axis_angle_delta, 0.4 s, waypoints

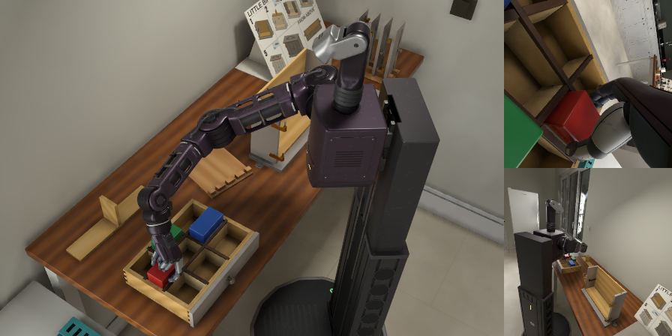R 507 162 87, 36 24 -90, -76 64 -14, 52, tips 13 6 105, 20 70 105, 6 71 105, -9 36 47, -18 35 43. Base. Camera 345 1054 1396, -5 -69 -72, -100 5 2

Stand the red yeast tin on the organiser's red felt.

position: 0.1 0.0 -0.1; rotation: -0.20 -0.94 0.26 0.6; gripper: 6.7; thumb: -0.1 -0.6 0.0; index: 0.0 1.2 0.0; middle: 0.0 0.7 0.0; ring: 0.1 -0.3 0.4; little: 0.0 -0.2 0.3
base: 0.0 0.0 0.0
